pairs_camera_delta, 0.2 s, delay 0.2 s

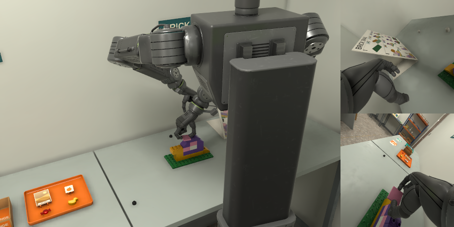R 61 100 1307, 2 89 46, -92 20 -33, 17, tips 14 19 91, 14 58 91, 6 38 53, -8 35 47, -18 35 43. L 97 -22 1476, 3 88 47, -92 21 -33, 54, tips 12 -5 104, 20 -73 106, 5 -72 105, -9 -34 55, -18 -33 50. Base. Camera 817, -3 -89 -46

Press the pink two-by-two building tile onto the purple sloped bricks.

R: position x=+28 y=-13 z=+46 rotation rx=-0.1 ry=-0.5 rz=-0.3 grip=-15 thumb thumb_x=-1 thumb_y=+7 thumb_z=-3 index index_x=+1 index_y=-9 index_z=-3 middle middle_x=+0 middle_y=+0 middle_z=+0 ring ring_x=-1 ring_y=+0 ring_z=+0 little little_x=+0 little_y=+0 little_z=-1 | L: position x=+0 y=+0 z=+0 grip=+1 thumb thumb_x=+0 thumb_y=+0 thumb_z=+0 index index_x=+0 index_y=+0 index_z=+0 middle middle_x=+0 middle_y=-1 middle_z=+0 ring ring_x=+0 ring_y=+0 ring_z=+0 little little_x=+0 little_y=+0 little_z=-1 | base forward=+0 left=+0 turn_left=+0.0
